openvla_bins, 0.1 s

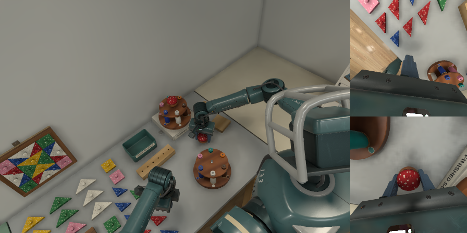R 136 107 1278, 13 63 76, -93 -19 31, 51. L -21 320 952, 11 64 76, 20 -77 61, 0. Base. Camera 1089, -12 -63 -77

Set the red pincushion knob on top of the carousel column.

127 124 123 128 128 128 105 128 128 128 128 128 128 1 128 128 128
